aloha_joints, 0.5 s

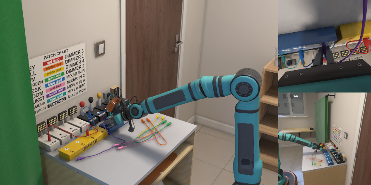R joints -32 3 118 14 1 -14, 704 408 56, 72 46 -52, -54 84 0, 12. Camera -711 1126 949, 76 -50 -41, -54 -84 2
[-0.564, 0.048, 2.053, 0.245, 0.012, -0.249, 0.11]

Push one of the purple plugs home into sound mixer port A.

[-0.561, 0.049, 2.044, 0.246, 0.045, -0.251, 0.00]
